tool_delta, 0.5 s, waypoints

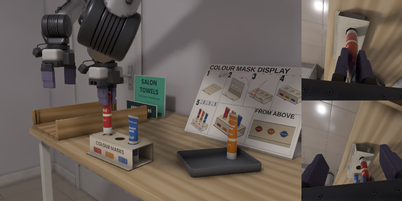R -289 100 920, 0 100 0, 34 0 94, 94. L -136 153 889, 0 100 0, 70 0 72, 16. Base. Camera 322, 0 17 99, 100 0 0

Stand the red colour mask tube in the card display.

R500500500 L500500510500500500497
